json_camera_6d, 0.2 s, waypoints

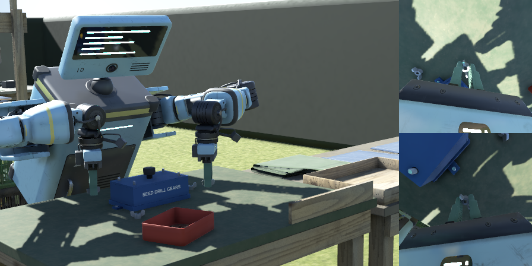R -298 160 1825, 2 99 16, 22 15 -96, 16. L 26 146 1927, 3 99 15, -12 15 -98, 16. Base. Camera 490, -2 -99 -15
{"right": {"position": [-0.298, 0.160, 1.825], "rotation": [0.975, -0.056, 0.217, 0.223, 0.151, -0.963], "gripper": 0.016}, "left": {"position": [0.026, 0.146, 1.927], "rotation": [0.992, -0.007, -0.125, -0.122, 0.153, -0.981], "gripper": 0.016}, "base": [0.000, 0.000, 0.000]}

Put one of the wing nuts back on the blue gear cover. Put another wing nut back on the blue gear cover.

{"right": {"position": [-0.290, 0.117, 1.831], "rotation": [0.600, -0.142, 0.787, 0.799, 0.081, -0.595], "gripper": 0.000}, "left": {"position": [0.009, 0.097, 1.924], "rotation": [0.941, 0.026, -0.337, -0.337, 0.150, -0.930], "gripper": 0.000}, "base": [0.000, 0.000, 0.000]}
